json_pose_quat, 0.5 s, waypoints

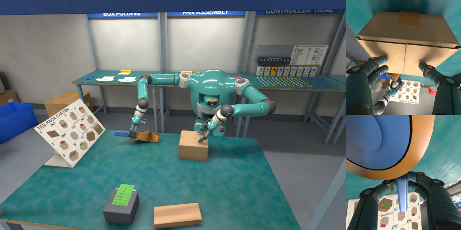R 656 -432 70, 49 -26 -83, 73 64 23, 16, tips 0 -19 145, 12 15 146, -12 14 146. L 582 41 127, 6 -58 -81, 97 22 -8, 66, tips 0 42 145, 12 -41 146, -12 -41 146. Base. Camera 1510 233 765, -82 -33 -46, -37 93 -1
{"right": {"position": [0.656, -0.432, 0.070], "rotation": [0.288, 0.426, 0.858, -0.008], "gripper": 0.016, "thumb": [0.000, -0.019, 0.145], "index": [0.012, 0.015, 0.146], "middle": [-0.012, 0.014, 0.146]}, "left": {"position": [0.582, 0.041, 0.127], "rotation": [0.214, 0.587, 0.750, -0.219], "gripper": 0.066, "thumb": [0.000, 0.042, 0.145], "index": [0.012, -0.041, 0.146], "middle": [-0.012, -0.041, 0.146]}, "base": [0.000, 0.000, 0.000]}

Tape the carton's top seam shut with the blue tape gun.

{"right": {"position": [0.637, -0.418, 0.131], "rotation": [0.512, 0.300, 0.801, 0.076], "gripper": 0.001, "thumb": [0.000, 0.005, 0.134], "index": [0.012, -0.005, 0.138], "middle": [-0.012, -0.004, 0.139]}, "left": {"position": [0.583, 0.042, 0.118], "rotation": [0.208, 0.586, 0.752, -0.219], "gripper": 0.074, "thumb": [0.000, 0.048, 0.145], "index": [0.012, -0.045, 0.148], "middle": [-0.012, -0.041, 0.147]}}
